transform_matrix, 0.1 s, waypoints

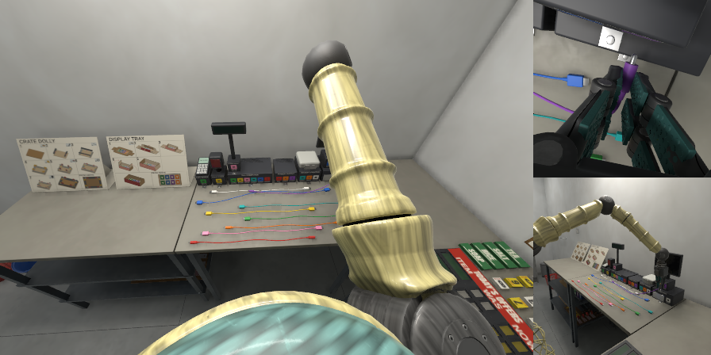R 631 -770 135, 5 -2 -100, -41 -91 0, 12. Base. Head -27 42. Camera 125 -39 762, 66 -34 -67, -46 -89 0
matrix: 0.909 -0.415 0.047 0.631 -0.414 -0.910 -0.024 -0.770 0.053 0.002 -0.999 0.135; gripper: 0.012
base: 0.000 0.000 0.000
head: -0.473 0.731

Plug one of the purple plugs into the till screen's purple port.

matrix: 0.908 -0.416 0.049 0.640 -0.416 -0.909 -0.026 -0.775 0.055 0.004 -0.998 0.134; gripper: 0.000
head: -0.466 0.735
